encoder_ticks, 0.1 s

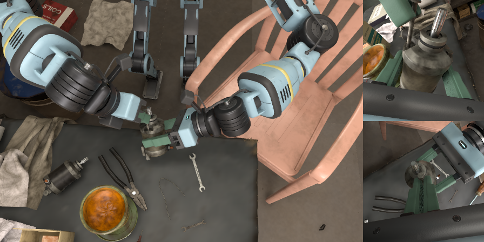R joints 134 6 -86 54 -61 85 -117, 607 39 967, -12 45 -89, 27 88 40, 3. L joints 108 39 -76 86 -53 44 -97, 622 55 892, 16 -90 -41, -79 13 -59, 59. Torso joints 301. Camera 863 156 1601, -37 -4 -93, -10 100 -1
3574,2122,1066,2663,1348,3010,719,3,3281,2490,1182,3022,1450,2544,943,59,301

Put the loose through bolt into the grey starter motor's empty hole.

3570,2118,1064,2653,1346,3008,712,0,3281,2492,1183,3024,1451,2543,943,49,301
